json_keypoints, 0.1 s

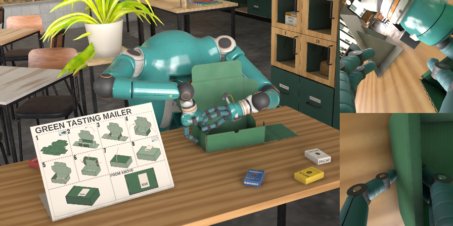R 435 -98 805, -14 28 -95, 21 95 24, 6, tips 0 -7 145, 12 16 147, -12 16 146. L 528 -112 913, -17 -96 -23, -62 28 -74, 81, tips 0 58 144, 12 -41 147, -12 -40 147. Base. Camera 2121 -964 1608, -86 38 -34, 42 90 -5
{"right": {"points": [452.5, -131.4, 919.1, 432.7, -110.6, 801.9, 438.1, -86.1, 808.1], "thumb": [0.0, -6.7, 144.8], "index": [11.5, 16.0, 147.0], "middle": [-11.5, 16.3, 145.6]}, "left": {"points": [548.9, 3.0, 940.1, 497.3, -97.6, 875.4, 559.7, -126.4, 949.9], "thumb": [0.0, 57.9, 144.4], "index": [11.5, -40.9, 146.7], "middle": [-11.5, -40.4, 146.8]}, "base": [0.0, 0.0, 0.000]}

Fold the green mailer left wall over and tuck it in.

{"right": {"points": [453.5, -132.8, 919.3, 434.5, -109.6, 802.6, 438.9, -90.1, 807.6], "thumb": [0.0, -1.9, 142.9], "index": [11.5, 10.0, 145.0], "middle": [-11.5, 6.9, 142.4]}, "left": {"points": [549.3, 7.2, 930.7, 496.1, -91.7, 862.7, 560.9, -123.2, 941.2], "thumb": [0.0, 61.3, 143.9], "index": [11.5, -40.4, 146.5], "middle": [-11.5, -40.3, 146.2]}, "base": [0.1, 0.1, 0.000]}
